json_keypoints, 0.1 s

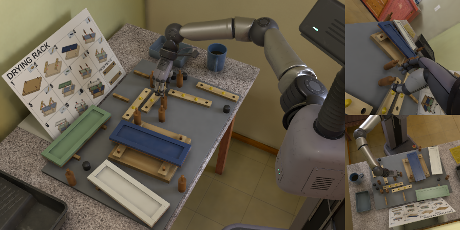R 479 -362 109, 0 0 -100, 37 93 0, 37, tips 12 14 104, 20 64 105, 5 64 105, -8 34 55. Base. Camera 345 574 1055, 7 -65 -75, -99 -12 1
{"arm": {"points": [479.1, -362.7, 228.8, 468.8, -388.5, 108.7, 489.8, -336.0, 109.0], "thumb": [12.2, 14.5, 104.3], "index": [19.8, 63.6, 104.8], "middle": [5.1, 63.7, 105.4], "ring": [-8.3, 33.8, 55.2]}, "base": [0.0, 0.0, 0.000]}

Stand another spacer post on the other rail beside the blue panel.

{"arm": {"points": [479.2, -362.6, 225.1, 469.0, -388.4, 105.0, 489.9, -336.1, 105.2], "thumb": [12.4, 14.3, 104.3], "index": [19.8, 63.7, 104.9], "ring": [-8.3, 33.8, 55.3]}}
